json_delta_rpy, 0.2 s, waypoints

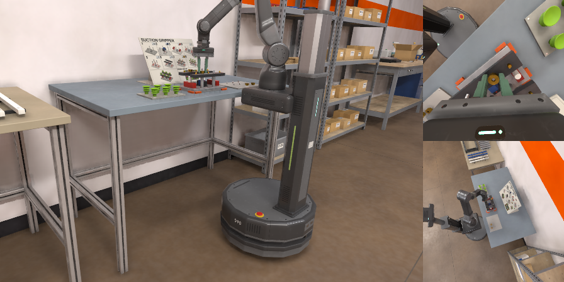R 352 246 965, 0 0 -100, 57 82 0, 25. Base. Camera -880 1415 1153, 66 -68 -33, -70 -71 5

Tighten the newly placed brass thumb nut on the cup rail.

{"arm": {"position": {"x": 0.0, "y": -0.2, "z": 0.6}, "rotation": {"roll": -0.1, "pitch": 0.0, "yaw": -30.0}, "grip": 0.00}, "base": {"forward": -0.1, "left": 0.0, "turn_left": 0.0}}
